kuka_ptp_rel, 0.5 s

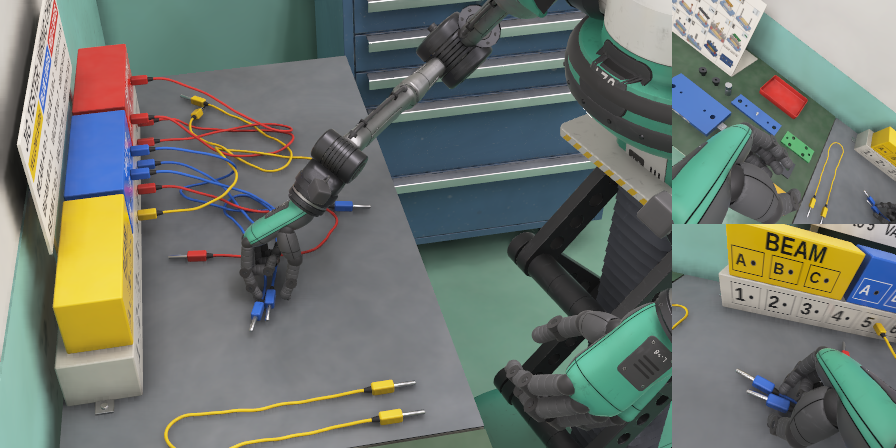R joints 13 39 -31 107 12 -59 78, 507 -192 20, 16 36 -92, 88 -47 -3, 14, tips 15 26 124, 15 67 125, 6 44 74, -10 40 66, -21 39 60. L joints 53 112 -52 127 119 -35 63, 422 304 318, 14 -81 -57, -81 -42 40, 25, tips 15 -26 124, 21 -67 126, 4 -67 125, -12 -68 122, -27 -69 109. Torso joints 271. Base. Camera 804 769 939, -30 -72 -62, -91 41 -3

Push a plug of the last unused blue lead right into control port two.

R: PTP_REL {A1 -1.10, A2 -0.19, A3 -0.12, A4 0.97, A5 -1.20, A6 -0.23, A7 0.75}
L: GRIP(25.6)
